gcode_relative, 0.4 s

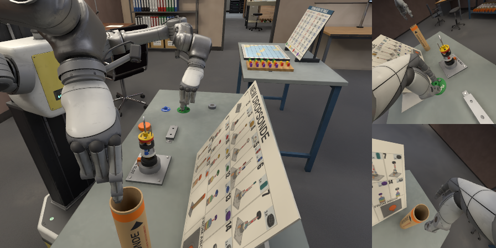R 711 -383 313, 0 0 -100, 70 -71 0, 48, tips 11 7 134, 16 95 135, 7 47 80, -11 43 71. L 590 116 182, -13 -5 -99, -25 97 -2, 2, tips 16 -37 134, 18 -63 136, 7 -48 68, -11 -46 60. Base. Camera 933 -574 566, -38 77 -52, 90 43 -1

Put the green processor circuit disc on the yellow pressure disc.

T1 G91 G1 X-0.2 Y-0.3 Z0.0 A0.0 B0.0 C0.0 S47.9
T2 G91 G1 X-25.7 Y-98.0 Z46.3 A0.4 B-0.1 C25.5 S0.0
